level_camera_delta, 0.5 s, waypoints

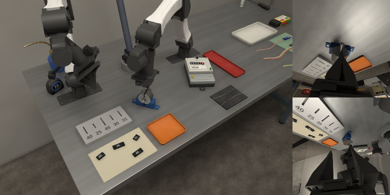R -191 549 637, 62 78 9, -19 4 98, 56. L 14 648 727, -4 99 -13, 94 -1 -35, 0. Camera 731, 1 70 71, 100 -1 0

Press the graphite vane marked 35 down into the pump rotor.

R500500500500500500499 L498498496501500500500
